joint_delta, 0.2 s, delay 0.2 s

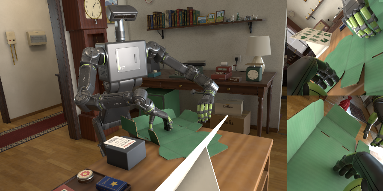R joints 45 28 -52 85 77 -72 -49, 473 -67 17, -1 0 -100, 5 100 0, 72, tips 15 3 124, 21 90 125, 4 90 124, -12 91 122, -27 93 108. L joints 40 43 -49 80 104 -40 -67, 558 158 36, 29 -31 -90, -37 84 -41, 40, tips 15 -20 124, 21 -74 126, 4 -74 125, -12 -75 122, -28 -76 109. Torso joints 421. Base. Camera 1386 -717 490, -82 52 -25, 55 83 -7

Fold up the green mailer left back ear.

R497497496489495503495501t500500500i500500500m500501501r500500500l500500500 L467421581387642390299501t500500500i500500500m500500500l500500500
